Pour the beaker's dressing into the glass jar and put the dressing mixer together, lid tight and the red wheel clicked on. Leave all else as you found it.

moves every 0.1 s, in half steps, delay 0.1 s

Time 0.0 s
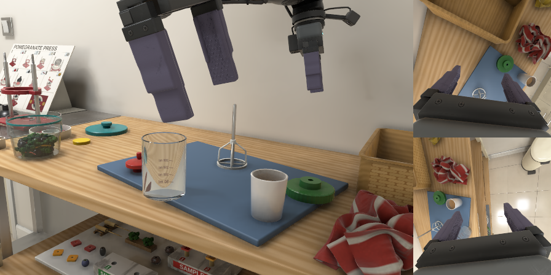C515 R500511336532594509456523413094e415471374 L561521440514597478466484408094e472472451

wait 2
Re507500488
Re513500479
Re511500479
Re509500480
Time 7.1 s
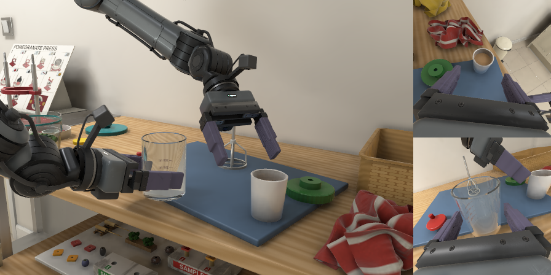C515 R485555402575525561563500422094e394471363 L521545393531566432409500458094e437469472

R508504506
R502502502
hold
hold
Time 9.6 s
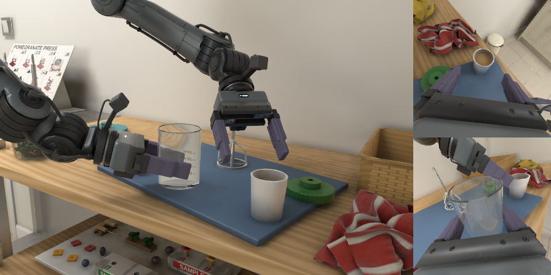C515 R493553407595525517517500402080e382471392 L524545394517566427403500477094e448471474

L500500500500502500500
hold
hold
R500506502502500498500 L505516482500500500486
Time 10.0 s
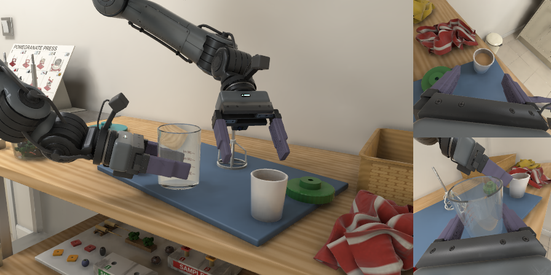C515 R493553407595525517517500402080e382471392 L524545394517566427403500477094e448471474

R500514504504500498500 L510534462
R502512500 L513540451
R502508498 L513542451
R500506500 L510542454502498500500
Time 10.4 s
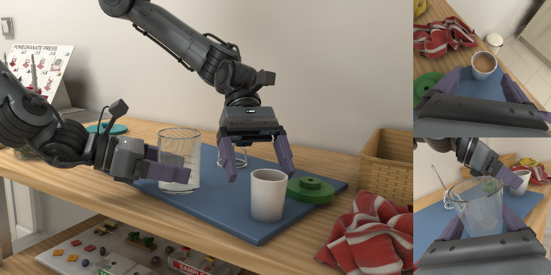C515 R493555408596524517517501402080e386472390 L527555383517566427403500477080e455473467

L510538458
R500500500 L510528470
L507516482
hold
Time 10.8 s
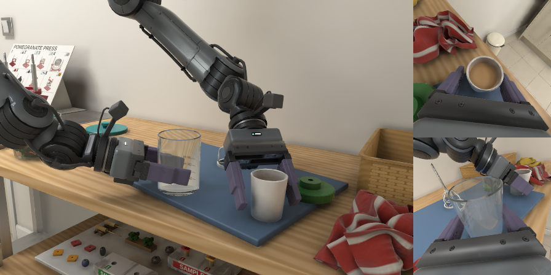C515 R493555408596524517517501402080e386472390 L528560377517566427403500477080e461473461

L500502498
hold
R500502500500500500514 L500500500500500500467
hold
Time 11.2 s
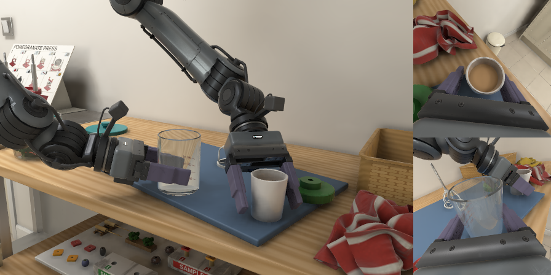C515 R493555408596524517517501402080e386472390 L528560377517566427403500477080e461473461

hold
R500500500502500500500
R500500500
hold
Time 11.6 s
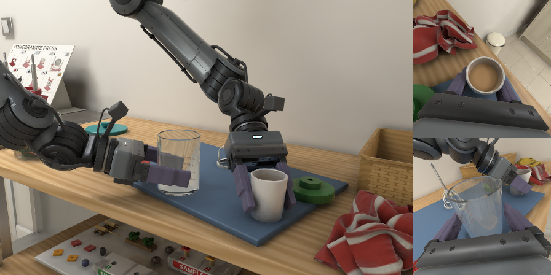C515 R493556407596524517517501402094e387472390 L528560377517566427403500477058e461473461

R498498500 L500496500
R482490497 L498476502500502498500
R462482494 L496452506502506498500
R448478491 L481436517506512498500
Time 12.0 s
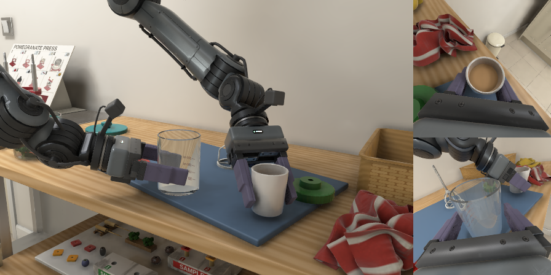C515 R487553407596524517517502402094e380471391 L527553378516567428402501480058e458473462

R446474489 L472426533506518494500
R445474487 L464430546506520494500
R444476489498500498500 L455440556508520494500e463494556
R458484490 L451450562508520494500e465490558
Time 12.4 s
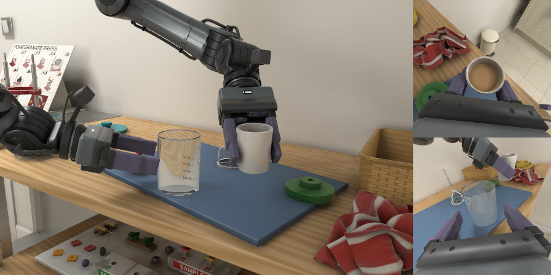C515 R475548404596524517518501402094e364469394 L518538389508571430400507495058e449472473

R474490493498500500500 L449458565506520496500e467488556
L448464567506518496500e469484556
L446472569508520494500
L446482569508520494500
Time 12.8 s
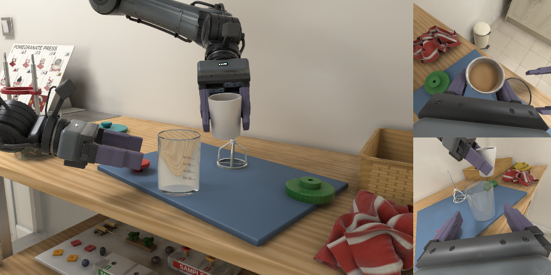C515 R473547404596524517518500402094e360468395 L506531405501575434401511510058e441468486

R500500500 L451490564506516496500
L464500544504512498500
L481506525504508498500
L493504510502504500500
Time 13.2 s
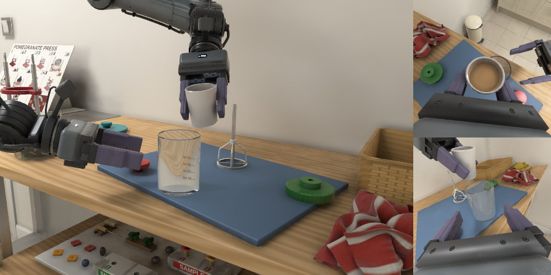C515 R473547403596524517518500402094e360468395 L500531414498578437402512519058e437465494

hold
hold
hold
L500500500
